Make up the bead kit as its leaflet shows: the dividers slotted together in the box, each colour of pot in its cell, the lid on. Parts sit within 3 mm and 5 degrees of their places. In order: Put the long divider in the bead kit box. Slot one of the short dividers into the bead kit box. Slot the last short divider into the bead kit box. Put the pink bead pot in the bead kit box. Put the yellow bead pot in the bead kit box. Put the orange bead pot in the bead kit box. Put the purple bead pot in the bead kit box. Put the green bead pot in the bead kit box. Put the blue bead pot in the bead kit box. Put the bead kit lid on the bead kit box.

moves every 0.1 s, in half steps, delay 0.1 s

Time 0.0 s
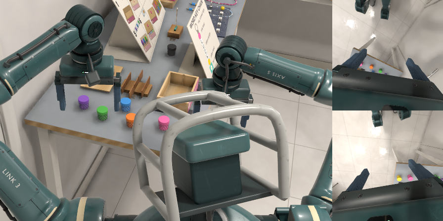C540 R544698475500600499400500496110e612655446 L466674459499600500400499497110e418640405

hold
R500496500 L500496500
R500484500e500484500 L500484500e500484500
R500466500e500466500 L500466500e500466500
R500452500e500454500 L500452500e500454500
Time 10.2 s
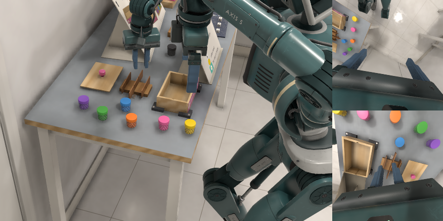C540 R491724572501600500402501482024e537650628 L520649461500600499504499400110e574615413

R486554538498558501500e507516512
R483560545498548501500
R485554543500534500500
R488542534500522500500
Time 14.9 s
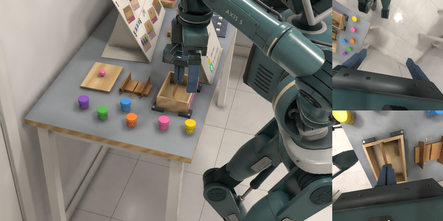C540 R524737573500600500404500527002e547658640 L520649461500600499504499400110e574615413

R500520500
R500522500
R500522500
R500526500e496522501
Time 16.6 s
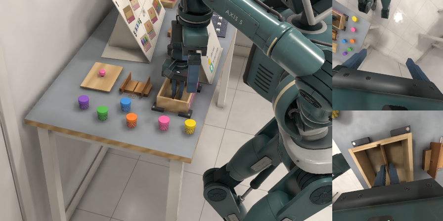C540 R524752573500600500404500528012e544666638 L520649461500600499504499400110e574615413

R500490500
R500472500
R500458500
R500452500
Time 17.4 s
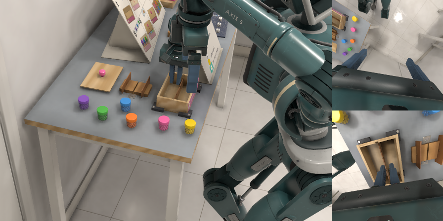C540 R520737575500600500404500528012e548661641 L520649461500600499504499400110e574615413

R417500549500500500512e498494497
R417514549
R431522541
R449526528
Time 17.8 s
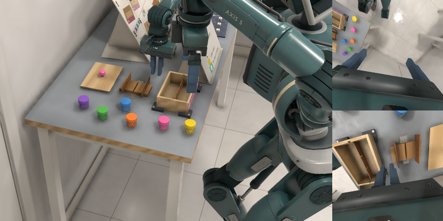C540 R503737585500600500404500528012e549660641 L520649461500600499504499400110e574615413

R472524516
R488512507
R497504502
hold
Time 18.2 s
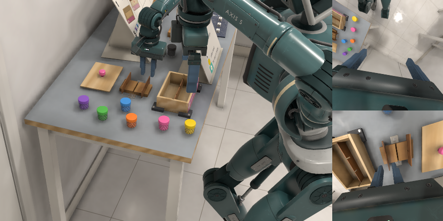C540 R498741587500600500404500528024e546662640 L520649461500600499504499400110e574615413

hold
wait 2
R499518498
R499536498
R502542499
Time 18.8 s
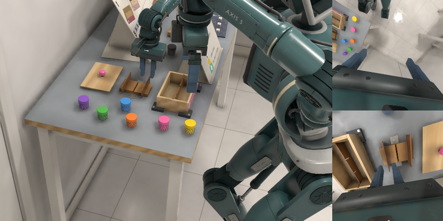C540 R497743587500600500404500528024e546662640 L520649461500600499504499400110e574615413

R502536499
R500526500
R500520500
R500512500
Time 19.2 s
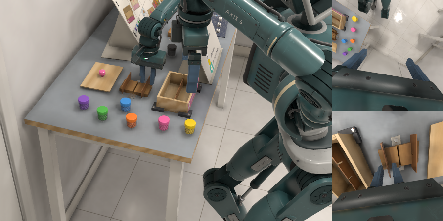C540 R498750587500600500404500528024e544665639 L520649461500600499504499400110e574615413

hold
hold
R500500500500500500476
hold
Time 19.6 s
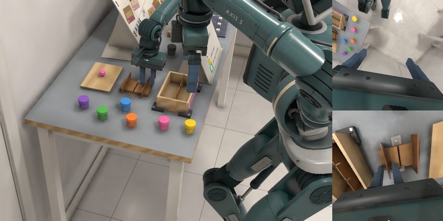C540 R498751587500600500404500528024e544666638 L520649461500600499504499400110e574615413

hold
hold
hold
hold
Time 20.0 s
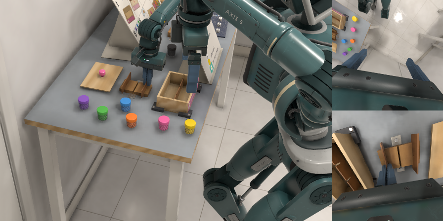C540 R498751587500600500404500528002e544666638 L520649461500600499504499400110e574615413

hold
hold
R500470500
R500442500500504500500e511474504
R502428499500526500500
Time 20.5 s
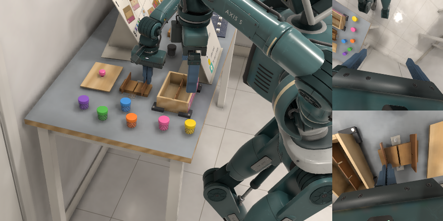C540 R497747587500600500404500528002e544665639 L520649461500600499504499400110e574615413

R506432498500550500500
R516448495500564500500
R531466495499568498500
R544484492499566498500
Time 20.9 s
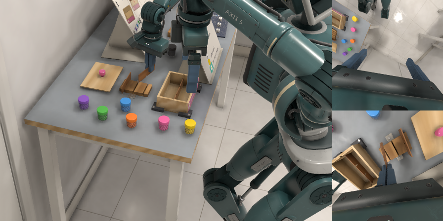C540 R500735587500600500420500560002e548660641 L520649461500600499504499400110e574615413

R552494489499566498500
R559500486500566500500e520500510
R563502484500566500500e521498512
R561502485499566498500e521500512
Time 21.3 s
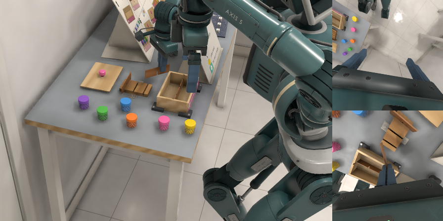C540 R511733584499600500457500590002e553660644 L520649461500600499504499400110e574615413

R561502488499568498500
R556504489499568498500
R549508489499564498500
R544516490499554498500
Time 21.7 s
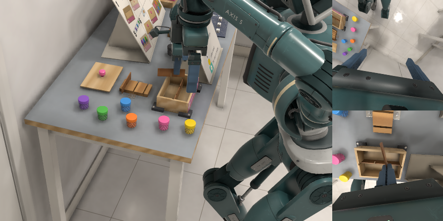C540 R523734582500600500503500600002e557661646 L520649461500600499504499400110e574615413

R542522489500542500500
R527516493500524500500
hold
hold
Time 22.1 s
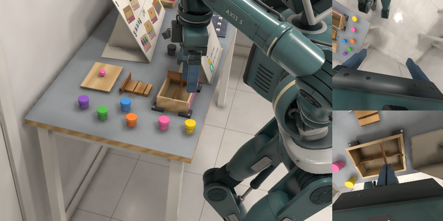C540 R530737580500600500528500596002e559663647 L520649461500600499504499400110e574615413

hold
R500502500
R500506500500498500500
R500514500
R500518500
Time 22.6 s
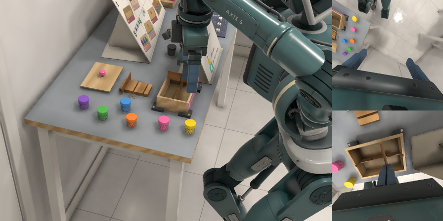C540 R530738580500600500528500596002e559663647 L520649461500600499504499400110e574615413

R500522500
R500524500
R500526500
R500528500
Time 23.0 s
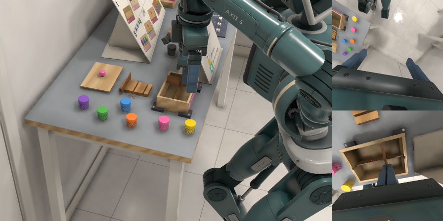C540 R530743580500600500527500596002e557665647 L520649461500600499504499400110e574615413

R500528500
R500526500
R500526500
R500528500
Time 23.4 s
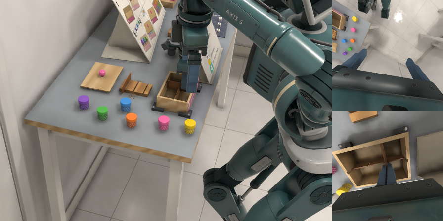C540 R530749580500600500527500596002e556667646 L520649461500600499504499400110e574615413

R500516500
hold
hold
R500504500500500500510
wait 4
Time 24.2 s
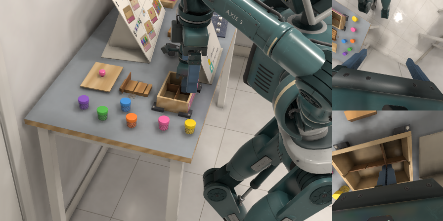C540 R530751580500600500527500596002e554668645 L520649461500600499504499400110e574615413

hold
hold
R500498500
R500488500
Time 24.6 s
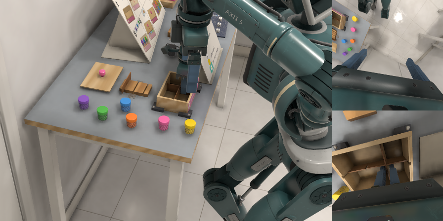C540 R530752580500600500527500596012e554668645 L520649461500600499504499400110e574615413

R500472500
R500458500
R500452500
R491448502500514500500
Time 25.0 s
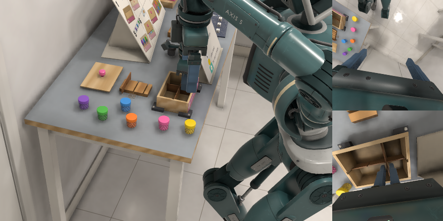C540 R530747580500600500527500596012e556667646 L520649461500600499504499400110e574615413

R478440504500540500500
R457446509500560500500
R434468511500566500500
R417490512499568498512
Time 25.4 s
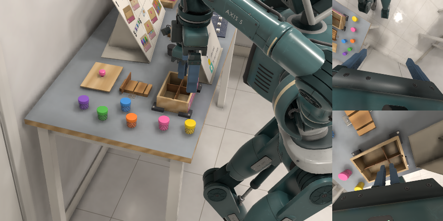C540 R526735581500600500550500587012e558664647 L520649461500600499504499400110e574615413

R411500511499568498500
R410500509500568500500e457484472
R410500506500568500500e456484470
R409498505501570502500
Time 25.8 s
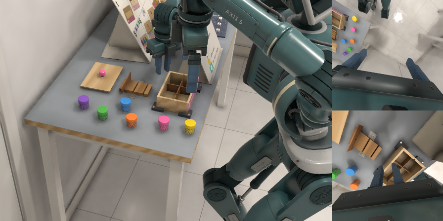C540 R508734583501600500585499553024e550662642 L520649461500600499504499400110e574615413

R416500504500572500500
R421506504498570501500
R424516504498564501500
R432526503501554502500
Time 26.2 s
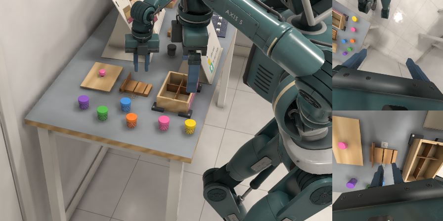C540 R490734584501600500600499504024e541661636 L520649461500600499504499400110e574615413

R445536503501540502500
R467530502501524502500
R485516503
hold
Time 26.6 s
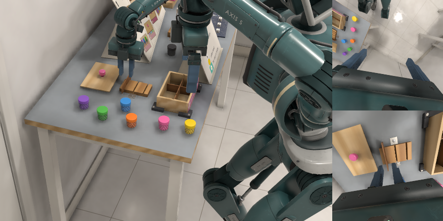C540 R479740584501600500596500474024e534663630 L520649461500600499504499400110e574615413

R500500500498500501500
hold
R499508498
R499526498
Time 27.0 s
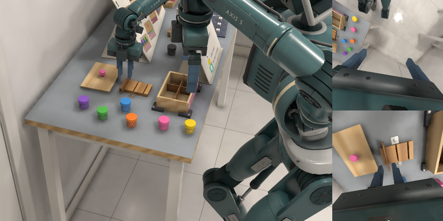C540 R478741584500600500596500473024e534664630 L520649461500600499504499400110e574615413

R499538498
R500540500
R500532500
R500526500
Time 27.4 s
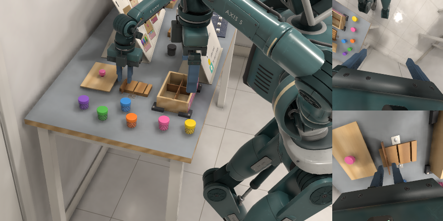C540 R478747584500600500596500473024e533667629 L520649461500600499504499400110e574615413

R499516498
hold
hold
R500500500500500500476
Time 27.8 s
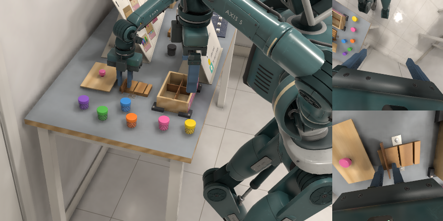C540 R478751584500600500596500473024e532668628 L520649461500600499504499400110e574615413

hold
hold
hold
hold
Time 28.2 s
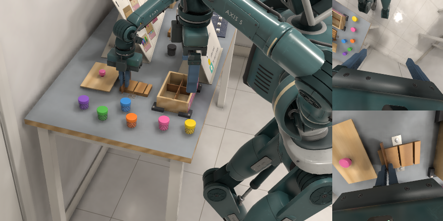C540 R478751584500600500596500473003e532668628 L520649461500600499504499400110e574615413

hold
hold
hold
R500470500e505478504
R503440500500496500500
